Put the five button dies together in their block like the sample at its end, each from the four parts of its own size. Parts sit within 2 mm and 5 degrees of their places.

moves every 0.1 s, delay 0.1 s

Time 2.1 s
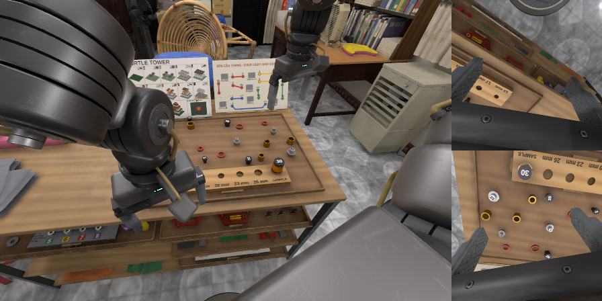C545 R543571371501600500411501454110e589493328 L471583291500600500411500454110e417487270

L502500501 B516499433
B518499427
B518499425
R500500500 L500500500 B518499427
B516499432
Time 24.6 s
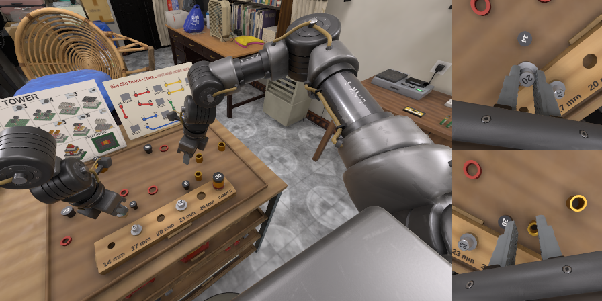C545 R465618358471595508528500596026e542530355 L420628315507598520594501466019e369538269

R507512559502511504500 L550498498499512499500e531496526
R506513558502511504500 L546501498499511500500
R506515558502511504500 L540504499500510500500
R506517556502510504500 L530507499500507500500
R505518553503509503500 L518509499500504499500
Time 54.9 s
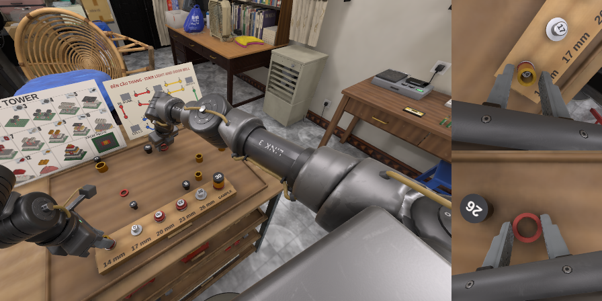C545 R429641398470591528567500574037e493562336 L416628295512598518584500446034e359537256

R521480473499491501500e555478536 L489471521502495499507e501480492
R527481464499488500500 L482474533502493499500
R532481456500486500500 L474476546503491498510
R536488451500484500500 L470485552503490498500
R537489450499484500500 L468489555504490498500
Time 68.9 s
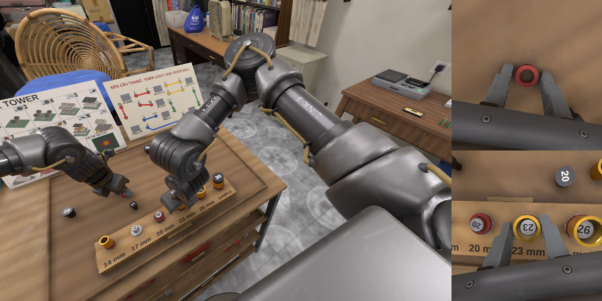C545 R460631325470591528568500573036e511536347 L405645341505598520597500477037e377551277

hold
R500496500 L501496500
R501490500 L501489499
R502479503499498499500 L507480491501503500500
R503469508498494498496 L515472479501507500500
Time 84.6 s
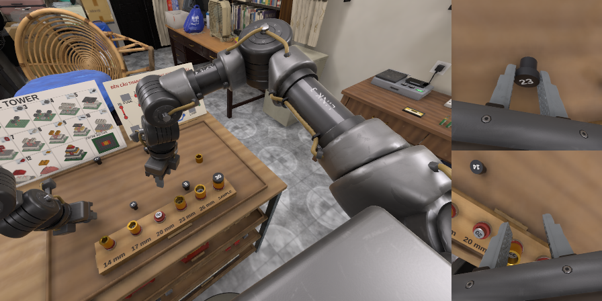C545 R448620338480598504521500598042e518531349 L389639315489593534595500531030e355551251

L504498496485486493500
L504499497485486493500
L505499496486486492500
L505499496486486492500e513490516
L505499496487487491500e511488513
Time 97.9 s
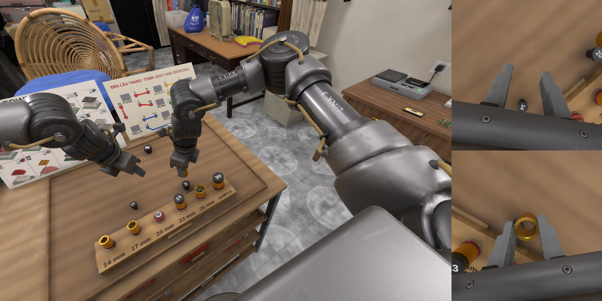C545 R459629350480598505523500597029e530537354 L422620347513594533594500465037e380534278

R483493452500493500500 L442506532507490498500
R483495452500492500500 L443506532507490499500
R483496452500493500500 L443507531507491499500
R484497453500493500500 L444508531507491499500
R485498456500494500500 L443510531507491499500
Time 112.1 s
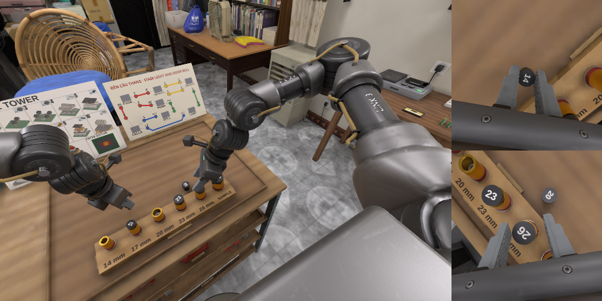C545 R472622336453588497495500600041e562540356 L420630322509598519590500457020e374535273

R477514519500514486500 L493475452500507500500
R480518518500513486500 L494481452499507500500e478481468
R483521515499513487500 L494487453499507500500e482486471
R486520511499510489500 L495493460499505500500
R492517507499507492500 L497500474499503500500
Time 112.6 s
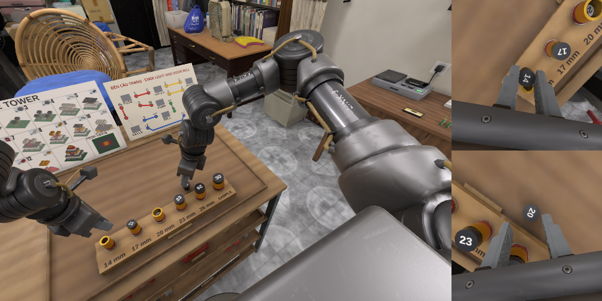C545 R463628344472596504515501599040e537537355 L417621302510598518586501448020e364525259

R496512504500504495500 L499504487
L500504496
R500502501500501500500
hold
R500499499
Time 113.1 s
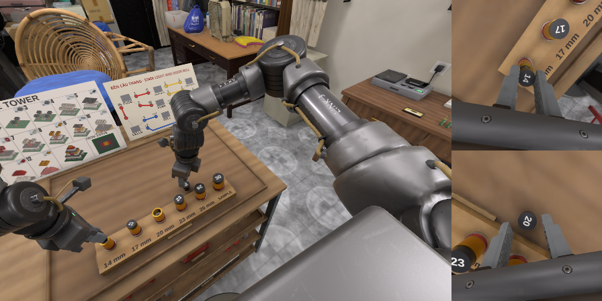C545 R461633346480598504522500598040e529539354 L416622295511598517584500446020e361526255

hold
hold
R501505500 L501502500
R501510500 L501504500
R500514500 L500506500
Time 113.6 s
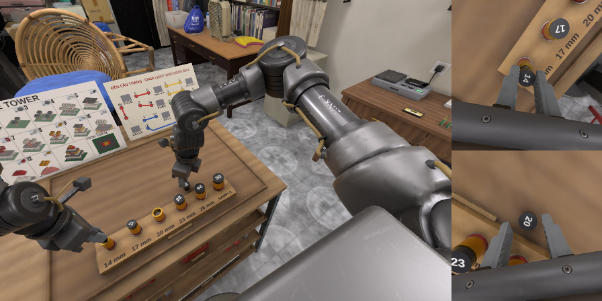C545 R461633346479598505522500598040e529539354 L416622295511598517584500446020e362526256

R499515500 L500507500
R500514500 L500509500
R500511500 L500511500
R500507500e496503499 L500511500
R500504500 L500509500
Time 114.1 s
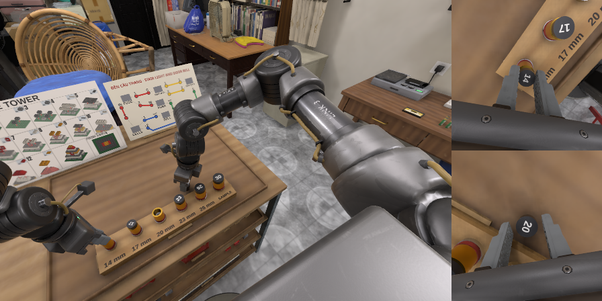C545 R461640346480598505522500598040e529544355 L416626295511598517584500446020e361529257

hold
hold
hold
hold
R500500499500500500460 L500501500500500500512
hold
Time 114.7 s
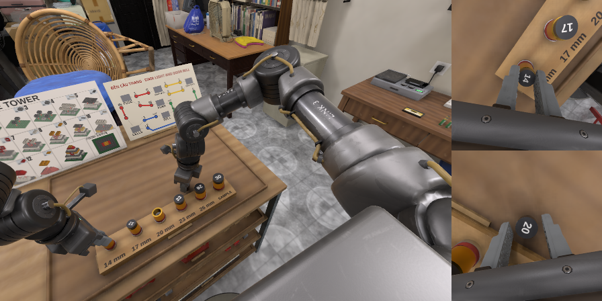C545 R461641346479598505522500598040e528544355 L416628295511598517584500446020e361531257

hold
R500500500
hold
hold
R500497500 L501497499
R500492500 L500491499
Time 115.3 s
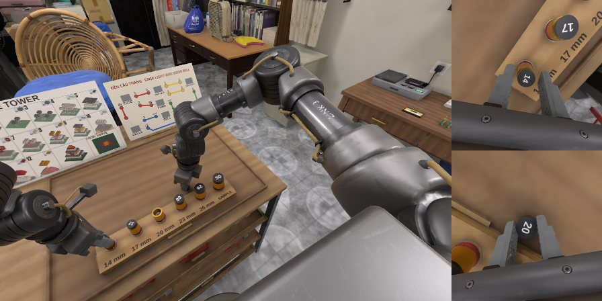C545 R461641346479598504522500598027e528544355 L416628295511598517584500446032e361531258

R499481498500499500500 L494482502501499500500
R498469494500497500500 L484474506501497500500
R494459487500496500500 L471471510501495499500e489481473
R489456478500495500500 L458474514501493499500e486485468
R484459469500495500500 L450479516501492499500e486491468
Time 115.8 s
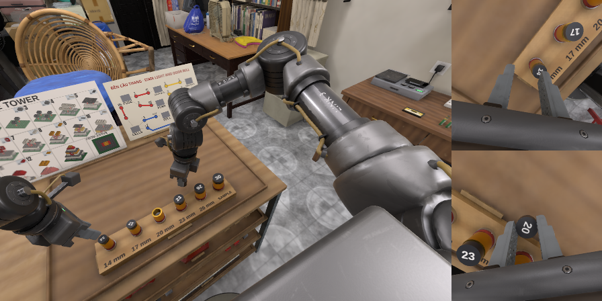C545 R460629343479598504519500598027e528537354 L409619298511598519586500450032e359526251

R481466461500494499500 L446484518502491499500e487497471
R479474456500494499500 L446487518502491499500
R478483453500494500500 L446489519502491500500
R478495455500495500500 L448491518501492500500
R481508461499495500500 L451494517501493500500
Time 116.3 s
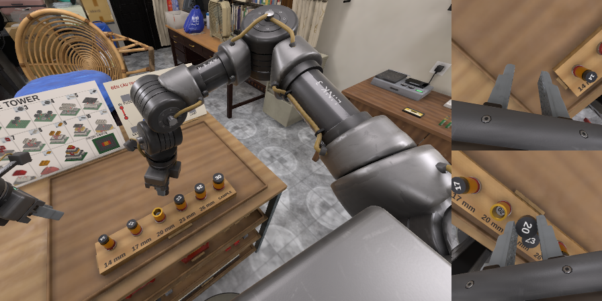C545 R451616326479598502510500599027e518526348 L387612306510597522592500461032e353523239

R487516472499496500500e475508490 L459498514501494500500
R493517485 L471502510
R498512495 L485503506501498501500
R501506499 L494501503
hold
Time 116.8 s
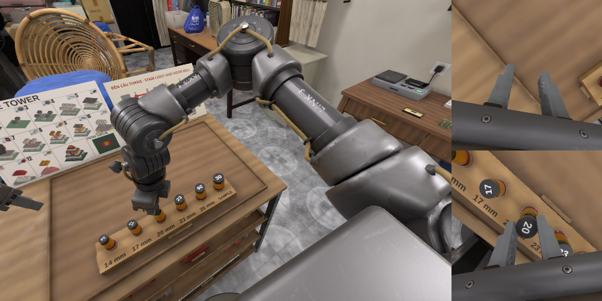C545 R446622314479598500505501600027e508529343 L369611312508597524595500469032e352525237

hold
hold
R500502500
R501505501
R501506500
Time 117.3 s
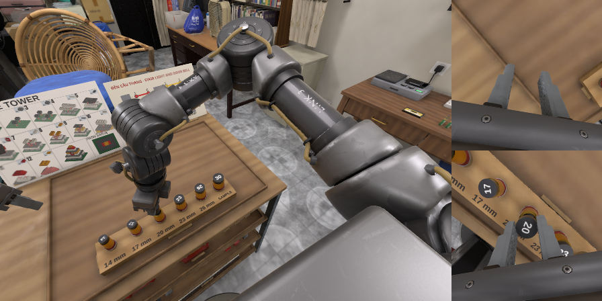C545 R446622314479598501505500600027e508529344 L369611312508597525595500469032e352526237

R501507500
R500509500
R500511500
R500510500
R500508500
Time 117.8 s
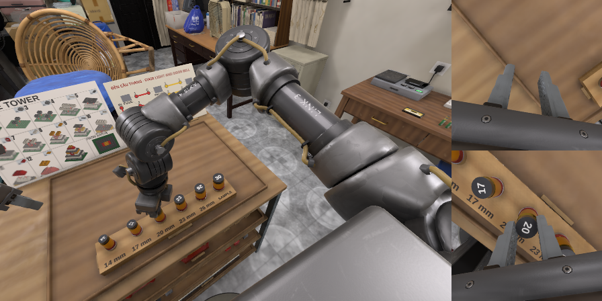C545 R446627315479598501505500600027e507533344 L369611312508597525595500469032e352525237

hold
R500502500
hold
hold
R500500500
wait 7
R500500500500500500511
hold
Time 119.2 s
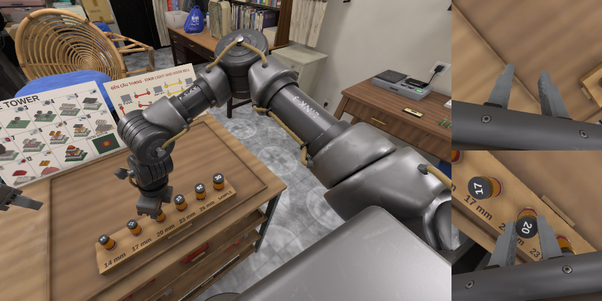C545 R446628315479598501505501600027e506534344 L369611312508597525595500469032e352526237

hold
hold
R500498500
R501494500
R503488502
R511481511500501500500
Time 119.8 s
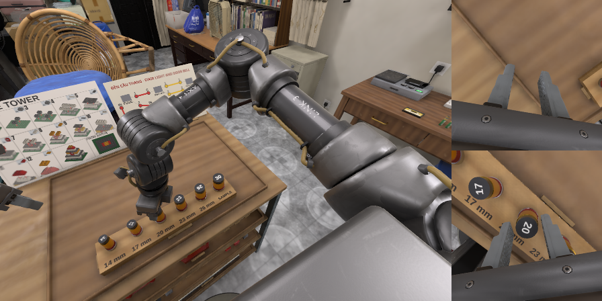C545 R446627315479598501505500600038e507534344 L369611312508597525595500469032e352526237

R520477523500503501500
R529478535501504501500
R536482541500505501500 L501500500
R538485544500505501500
R539488544500505501500
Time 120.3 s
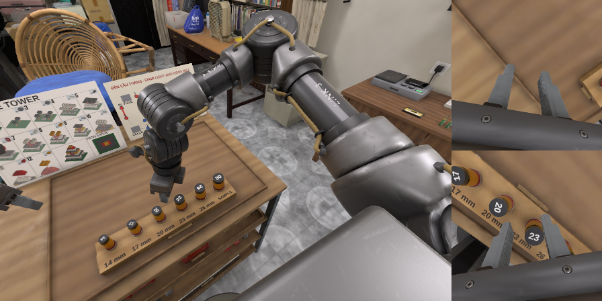C545 R454619324478598502509500600038e521527349 L369611312508597525595500469032e352526237

R538490544500505501500e552493509
R539491545500505500500
R539492545500505501500
R539493545501505501500
R539494546501506501500
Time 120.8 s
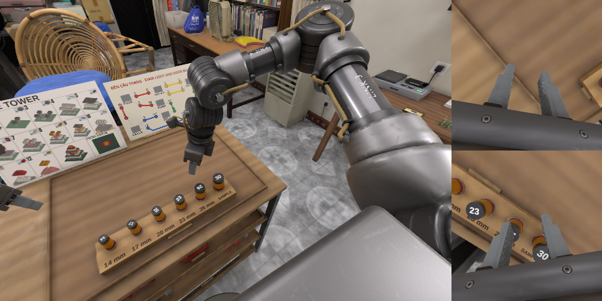C545 R474613347477597504518501598038e547525354 L369611312508597525595500469032e352526237

R539495545500506500500
R539496545500506501500
R538496544501505501500e536502496
R536498542501504501500e531501495
R532499537500503500500
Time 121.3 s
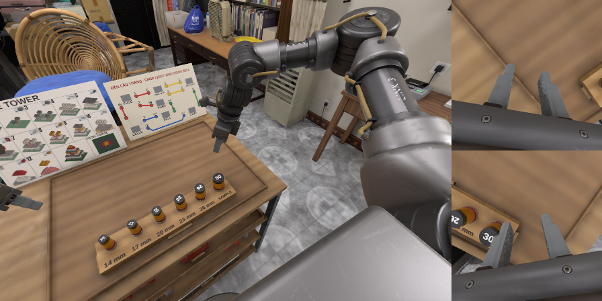C545 R491611366476597506526501597038e568527353 L369611312508597525595500469032e352526237

R523502527500503500500
R515502518
hold
R503500502
hold
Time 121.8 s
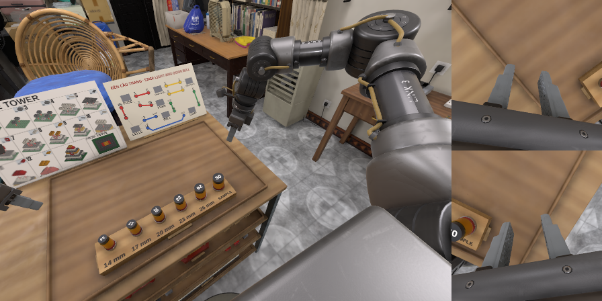C545 R503611380475597507530500595038e575528352 L369611312508597525595500469032e352525237

R500500500
hold
hold
hold
hold
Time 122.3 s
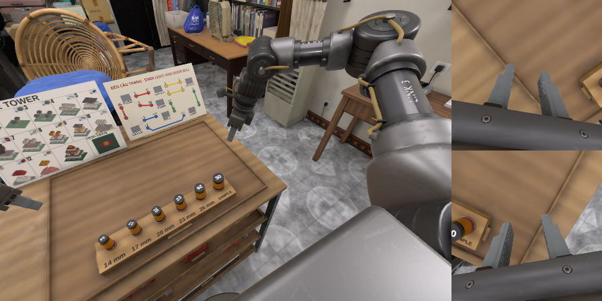C545 R503611380476597508530500595038e575528352 L369611312508597525595500469032e352525237

hold
hold
hold
hold
hold
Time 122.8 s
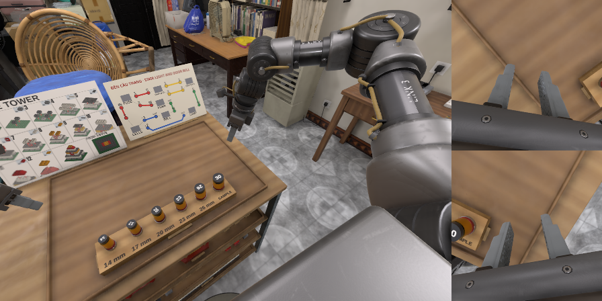C545 R503611380476597508530500595038e575528352 L369611312508597525595500469032e352525237

done
